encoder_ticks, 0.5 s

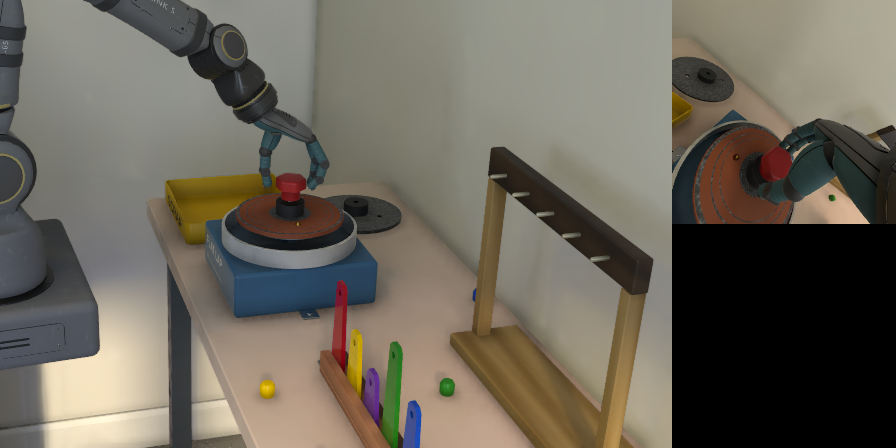R joints -11 1 -2 123 -32 25 49, 475 36 161, -1 0 -100, 97 -24 -1, 50, tips 13 8 105, 17 71 106, 3 70 105. Torso joints 544. Base. Camera -46 -1359 742, 36 84 -40, 93 -37 5
1924,2060,2024,3448,1680,2334,2601,50,13,8,105,17,71,106,3,70,105,544,0,0,2048

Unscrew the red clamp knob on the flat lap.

1824,2256,2043,3198,1601,2840,3324,50,13,8,105,17,71,106,3,70,105,544,0,0,2048
